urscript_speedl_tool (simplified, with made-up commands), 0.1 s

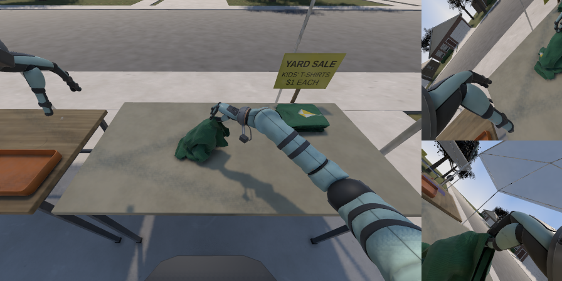R 8 384 471, -58 73 36, -62 -68 39, 0, tips 12 30 105, 18 41 105, 3 41 105. L -345 201 317, 0 100 0, 0 0 -100, 81, tips 13 10 103, 18 -89 104, 3 -90 105. Base. Head 0 41. Camera 587, 0 74 67, 100 0 0

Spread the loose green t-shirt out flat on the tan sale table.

right: speedl(in_tool([0.010, 0.096, -0.129, -0.11, -0.01, -0.02]), a=5)
right: rq_move(255)
right: set_thumb([0.000, 0.000, 0.000])
right: set_index([0.000, 0.000, 0.000])
right: set_middle([0.000, 0.000, 0.000])
left: speedl(in_tool([0.000, 0.000, 0.000, 0.00, 0.00, 0.00]), a=5)
left: rq_move(0)
left: set_thumb([0.000, 0.000, 0.000])
left: set_index([0.000, 0.000, 0.000])
left: set_middle([0.000, 0.000, 0.000])
set_base([0.000, 0.000, 0.00])
set_head([0.00, 0.00])
